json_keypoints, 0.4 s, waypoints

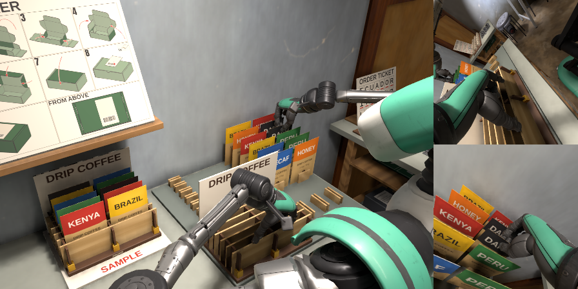R 667 -258 151, 22 0 -97, 97 -1 22, 1, tips 15 39 125, 21 54 125, 4 55 125, -10 40 66, -21 39 60. L 357 50 104, 18 -2 -98, 2 100 -1, 71, tips 16 13 123, 16 -103 125, 6 -44 75, -10 -40 66, -21 -39 59. Base. Camera -143 596 784, 69 -50 -52, -58 -81 2
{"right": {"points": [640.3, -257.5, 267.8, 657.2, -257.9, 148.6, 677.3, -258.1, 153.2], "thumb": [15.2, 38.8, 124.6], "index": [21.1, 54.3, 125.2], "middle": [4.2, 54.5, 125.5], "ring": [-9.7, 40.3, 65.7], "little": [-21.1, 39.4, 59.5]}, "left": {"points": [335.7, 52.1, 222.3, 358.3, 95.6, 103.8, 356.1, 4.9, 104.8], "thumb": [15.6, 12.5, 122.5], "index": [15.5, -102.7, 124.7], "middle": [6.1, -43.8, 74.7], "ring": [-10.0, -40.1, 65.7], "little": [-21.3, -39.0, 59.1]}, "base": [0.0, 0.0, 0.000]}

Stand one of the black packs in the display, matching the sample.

{"right": {"points": [641.6, -257.4, 269.9, 658.6, -257.9, 150.7, 678.2, -258.0, 155.2], "thumb": [15.2, 39.1, 124.5], "index": [21.3, 54.5, 125.1], "middle": [4.2, 54.7, 125.5], "ring": [-9.8, 40.3, 65.5], "little": [-20.8, 39.5, 59.0]}, "left": {"points": [336.8, 58.7, 230.9, 358.4, 98.3, 112.6, 356.8, 17.3, 112.9], "thumb": [17.7, 8.6, 122.7], "index": [16.5, -91.5, 126.9], "middle": [6.1, -43.8, 74.6], "ring": [-10.1, -40.3, 64.9], "little": [-21.0, -39.0, 59.1]}, "base": [0.1, 0.0, 0.000]}
